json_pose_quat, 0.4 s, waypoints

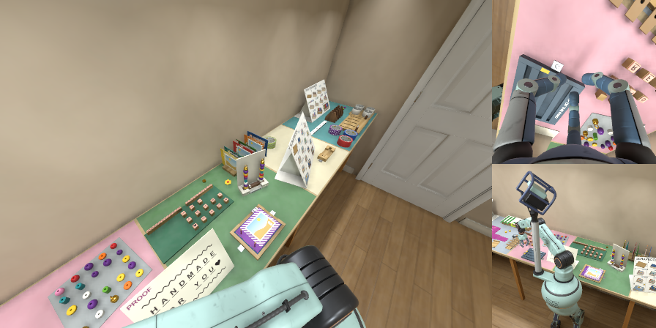R 239 614 80, 0 1 -100, 100 2 0, 29, tips 0 -22 146, 19 12 146, -19 12 146. Base. Camera 27 149 741, 51 -54 -67, -73 -69 0
{"arm": {"position": [0.239, 0.614, 0.080], "rotation": [0.003, -0.701, -0.713, -0.007], "gripper": 0.029, "thumb": [0.000, -0.022, 0.146], "index": [0.019, 0.012, 0.146], "middle": [-0.019, 0.012, 0.146]}, "base": [0.000, 0.000, 0.000]}

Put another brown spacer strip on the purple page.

{"arm": {"index": [0.019, 0.011, 0.146]}, "base": [0.001, 0.067, -0.001]}
